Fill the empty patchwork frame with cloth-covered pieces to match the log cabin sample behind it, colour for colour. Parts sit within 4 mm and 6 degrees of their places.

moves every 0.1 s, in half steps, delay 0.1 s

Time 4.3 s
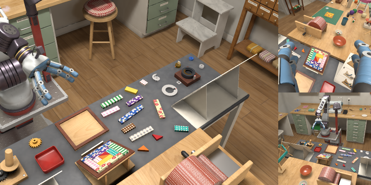C546 R437690437575549457457487411126t518426647i518574647m482574647r482426647e332637536

hold
R500498500
R498490501e498488501
R499478503e498474501
R499466503e500458500
R499460503e500452500
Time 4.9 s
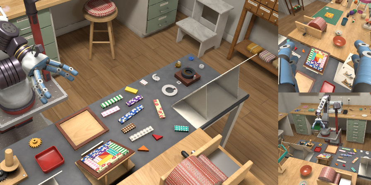C546 R437688437575549456457487411126t518426647i518574647m482574647r482426647e332634536

R497450503e499450503
R498448501e499450503
R498454501e500448500
R501456502e500448500
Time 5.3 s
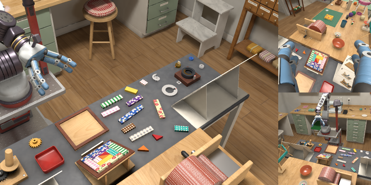C546 R437678438575550457457487411126t518426647i518574647m482574647r482426647e332624537

R501460502e499448498
R498460501e500448500
R498460501e502446499
R498458501e502446499
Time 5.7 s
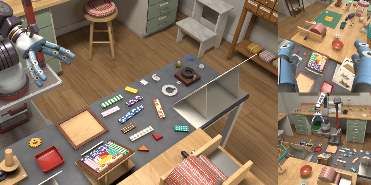C546 R436669438575550457457487411126t518426647i518574647m482574647r482426647e332612536

R501456502e502446499
R499456503e500446500
R498460501e501446497
R500460500e503446497
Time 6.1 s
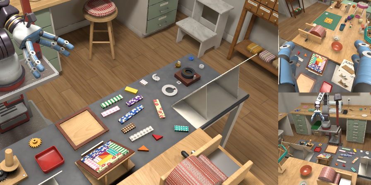C546 R436659439575550457457487411126t518426647i518574647m482574647r482426647e332601536

R500456500e501446497
R500456500e502446499
R500458500e503448497
R502460499e503448497
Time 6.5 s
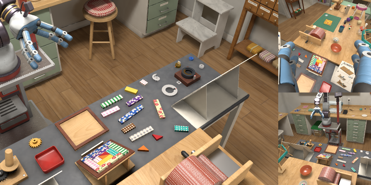C546 R436650439575550457457487411126t518426647i518574647m482574647r482426647e333589536

R500458500e503450497
R501458497e503450497
R503464497e506452493
R505472496e507454490
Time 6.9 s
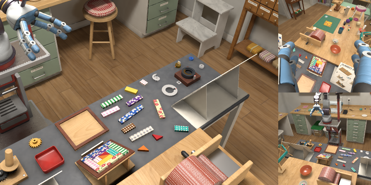C546 R436641438575550457457487411126t518426647i518574647m482574647r482426647e333578535

R504484494e507472490
R502494495
hold
hold
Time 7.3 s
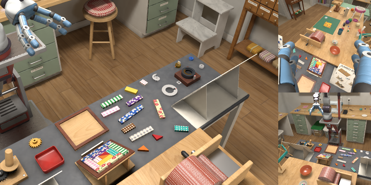C546 R437638437575550457457487411126t518426647i518574647m482574647r482426647e335572533

hold
hold
B500501500
B500507500
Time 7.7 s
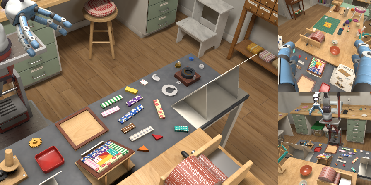C546 R437638437575549457457487411126t518426647i518574647m482574647r482426647e335572533

B500517500
B500529500
B500539500
B500548500
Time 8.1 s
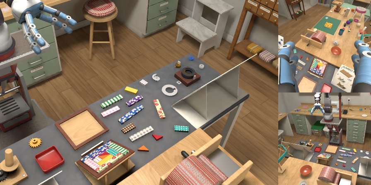C546 R442638441575549457457487411126t518426647i518574647m482574647r482426647e340572537

B500556500
B500561500
B500565501
B500567501
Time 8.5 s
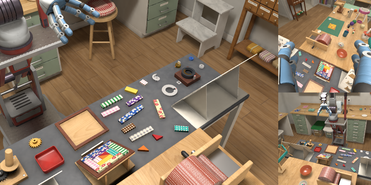C546 R460638456575549457457487411126t518426647i518574647m482574647r482426647e358572551

B500567500
R500498500 B500565500
B500562500
R500500500 B500557500
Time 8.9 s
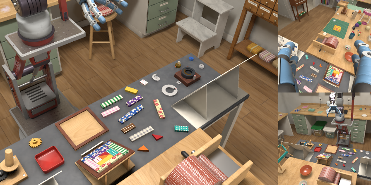C546 R483637474575549457457487411126t518426647i518574647m482574647r482426647e380572569

B500550500
B500541500
B500532500
B500521500
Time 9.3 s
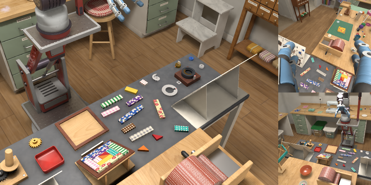C546 R500637488575549457457487411126t518426647i518574647m482574647r482426647e398572583

B500510500
hold
hold
hold
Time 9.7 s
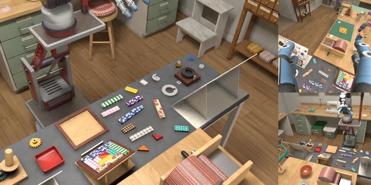C546 R505637491575549457457487411126t518426647i518574647m482574647r482426647e402572587

hold
hold
R500504500
R499518498503504503500
R498540495508508508500
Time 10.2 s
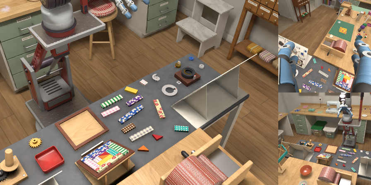C546 R505638491575549457457487411126t518426647i518574647m482574647r482426647e402572587

R496562491511512510500
R493584490515516513500
R492602491518520516500
R488614492516522517500
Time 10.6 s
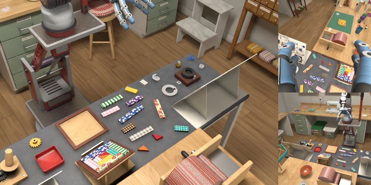C546 R503650489568558455450491414126t518426647i518574647m482574647r482426647e406572582

R483622492514526518500
R481626497512526517500
R483624501509526516500
R485620505506524513500
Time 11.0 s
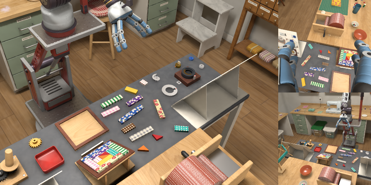C546 R500676488551571451437493423126t518426647i518574647m482574647r482426647e416573572

R489614509501520508500
R494602516499518503500
R499592522499514498500
R503582527500510496500
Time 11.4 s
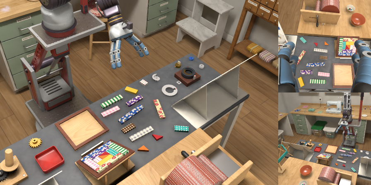C546 R497700490538575446426490434126t518426647i518574647m482574647r482426647e431577561

R507572530501506493500
R510562533500504491500
R510552533502502490500
R511542530504500489500
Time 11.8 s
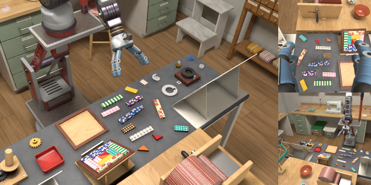C546 R498716496539573444422493438126t518426647i518574647m482574647r482426647e444583554

R509530525503500492500
R505520517502500495500
R502510510
R502504504502498499500
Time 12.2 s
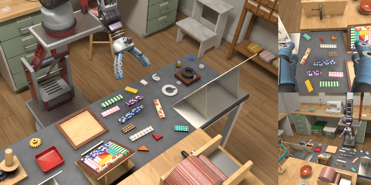C546 R500723501543572445421499438126t518426647i518574647m482574647r482426647e451587551

hold
R499500498500500500500
hold
Rt500499499i500501499m500501499r500499499
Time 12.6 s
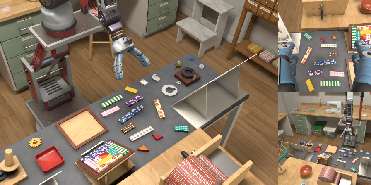C546 R500723502543572446422500438126t518426647i518574647m482574647r482426647e451588551

Rt500493496i500508496m500508496r500493496
Rt500483490i500517491m500517491r500483491
Rt500478484i500524485m500524485r500476485
Rt500480485i500521486m500521486r500479486
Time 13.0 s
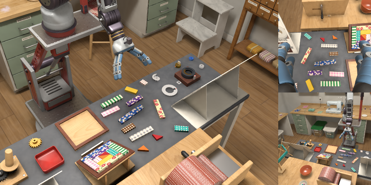C546 R500723501543572446422500438126t518414640i518585641m482585641r482415641e451588551

Rt500489490i500513490m500513490r500487490
hold
hold
hold
R505508496500496500500t500503502i500497502m500497502r500503502
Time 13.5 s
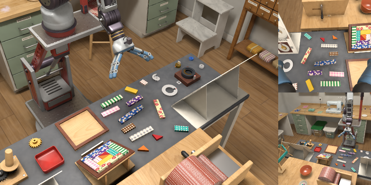C546 R500723501543572446422500438126t518399627i518602629m482602629r482399629e451588551

R509518490499494498500t500506505i500493504m500493504r500507504
R514530483499490498500t500509508i500490506m500490506r500510506
R519536479499486498500t500510509i500489507m500489507r500511507
R523544472497484499500t500511509i500489508m500489508r500511508
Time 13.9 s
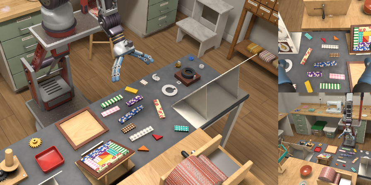C546 R502727500546571447425500434126t518405632i518595633m482595633r482405633e454591547

R525548472497484499500t500511508i500489508m500489508r500511508
R527550471498486496500t500511507i500489507m500489507r500511507
R527550471498486496500t500511506i500489506m500489506r500512506
R527550471497486499500t500510504i500488505m500488505r500512504
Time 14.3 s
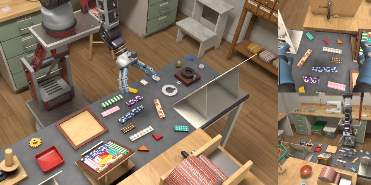C546 R508737494553570452433500426126t518419643i518582642m482582642r482418643e460600536

R526548469497486499500t500508502i500488503m500488503r500512503
R524550470499486498500t500506500i500490501m500490501r500510501
R525550472499486498500t500504500i500491500m500491500r500509500
R527550471498488496500t500504500i500491500m500491500r500509500
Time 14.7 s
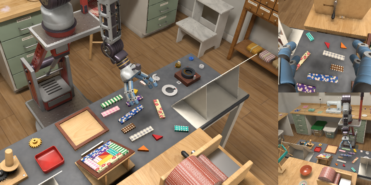C546 R514748488558569457441500420121t518431647i518567647m482567647r482433647e465611526

R527550471498488496500t500506500i500490500m500490500r500510500
R526550469499488498500t500508500i500489500m500489500r500511500
R524550470499486498500t500509500i500489500m500489500r500511500
R525550472499486498500t500509500i500489500m500489500r500511500
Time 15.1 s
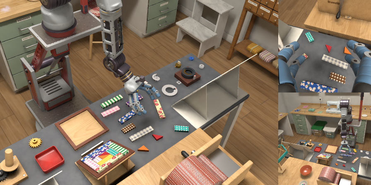C546 R520758481563568462448500414101t518438647i518555647m482555647r482446647e468623517

R525550472499486498500t500509500i500489500m500489500r500511500
R525550472498486496500t500509500i500489500m500489500r500511500
R525552472498486496500t500509500i500489500m500489500r500512500
R525552472499486498500t500509500i500495500m500495500r500505500
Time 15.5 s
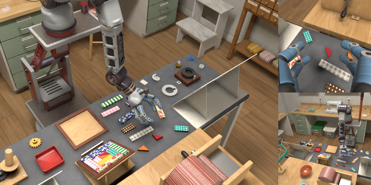C546 R525769475568566468458500409076t518450647i518542647m482542647r482459647e470635510

R525550472499484498500t500509500i500495500m500495500r500505500
R523550472498482496500t500509500i500496500m500496500r500503500
R520550476498482496500t500505500i500496500m500496500
R515544480498482496500t500505500
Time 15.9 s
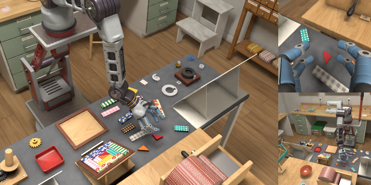C546 R531780470572565476469500405057t518462647i518535647m482535647r482466647e470649504

R511532486499484498500t500503499i500495499m500495499r500505499
R506522493499490498500t500512498i500482496m500482496r500518496
R501514497499494498500t500502500i500501500m500501500r500499500
R499508498i500505501m500505501r500495501
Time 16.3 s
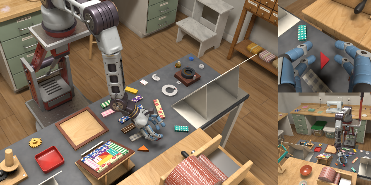C546 R534788467576563484479500402042t518469646i518527646m482527646r482473646e468658500

hold
R501500502
hold
R500502500t500502500i500498500m500498500r500502500
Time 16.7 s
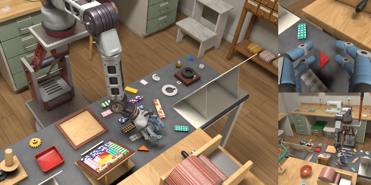C546 R534789467576563485481500402047t518468647i518531647m482531647r482469647e468659499

R504514498500498500500i500499500m500499500r500501500
R506526499t500509498i500487497m500487497r500513497
R504530500500498500500t500501500i500499500m500499500r500501500
R503524501t500503499i500495499m500495499r500505499
